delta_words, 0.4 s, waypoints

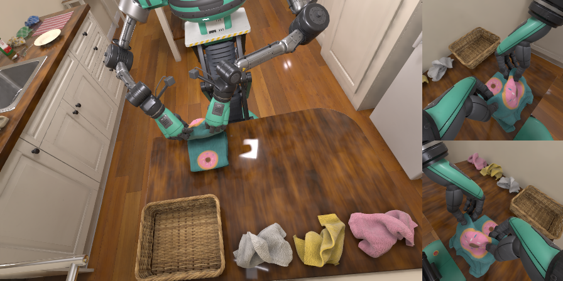R -216 598 468, 19 89 41, 45 30 -84, 1, tips 18 40 124, 23 57 127, 3 56 126, -13 50 122, -28 50 110. L -127 598 485, -26 89 39, 31 -31 90, 1, tips 16 -43 122, 16 -60 126, 3 -58 125, -13 -52 122, -28 -54 109. Base. Camera 1556, -17 82 55, 98 20 0

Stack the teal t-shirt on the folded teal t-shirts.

R right 1 down 21 near 31 tipaway 4 close 1t503535481i495475489m501489495r501499499l500501500 L right 2 down 21 near 30 tipaway 4 close 1t504471484i504523490m501510495r500500500l500500500 B500500500
